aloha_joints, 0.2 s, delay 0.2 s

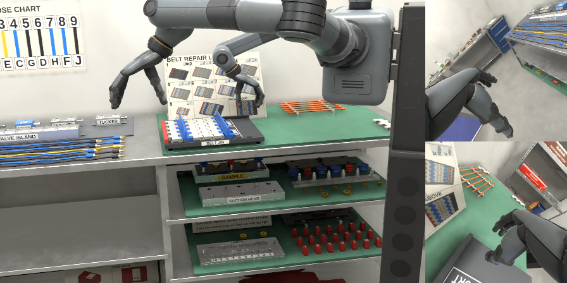R joints 72 69 -89 75 -87 105 -10, 491 -367 113, 1 0 -100, -87 -49 -1, 48, tips 16 15 124, 26 79 125, 6 80 125, -15 79 121. L joints 63 107 -59 105 -97 61 -135, 542 403 303, 0 0 -100, -92 -39 0, 96, tips 17 13 122, 29 -106 123, 6 -107 125, -18 -107 121. Torso joints 715. Base. Camera -87 1515 598, 35 -89 -31, -93 -35 -3
[1.107, 1.874, -1.036, 1.832, -1.699, 1.067, -2.359, 1.00, 0.017, 0.013, 0.122, 0.029, -0.106, 0.123, 0.006, -0.107, 0.125, -0.018, -0.107, 0.121, 1.265, 1.197, -1.555, 1.308, -1.518, 1.825, -0.174, 0.50, 0.016, 0.015, 0.124, 0.026, 0.079, 0.125, 0.006, 0.080, 0.125, -0.015, 0.079, 0.121, 0.715, 0.000, 0.000, 0.000]

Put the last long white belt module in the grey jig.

[1.108, 1.875, -1.036, 1.833, -1.700, 1.067, -2.358, 1.00, 0.017, 0.013, 0.122, 0.029, -0.106, 0.123, 0.006, -0.107, 0.125, -0.018, -0.107, 0.121, 1.179, 1.507, -1.570, 1.591, -1.550, 1.738, -0.206, 0.51, 0.017, 0.014, 0.124, 0.026, 0.079, 0.125, 0.006, 0.080, 0.125, -0.015, 0.079, 0.121, 0.715, 0.000, 0.000, 0.000]
